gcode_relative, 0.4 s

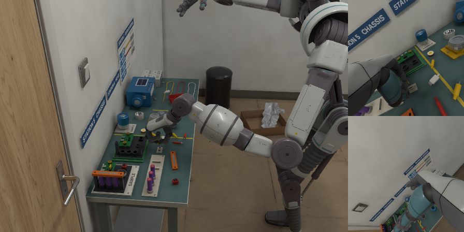R 603 25 1373, 46 73 -51, 70 -65 -30, 119, tips 21 -14 152, 30 130 154, 6 130 155. L 727 295 839, 1 -1 -100, -100 -4 -1, 0, tips 24 -47 133, 28 -67 135, 9 -55 79. Base. Camera 504 1614 1807, 10 -85 -52, -99 -11 -1

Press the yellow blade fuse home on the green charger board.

T2 G91 G1 X73.5 Y-13.2 Z37.1 A-8.2 B-1.7 C3.6 S0.2
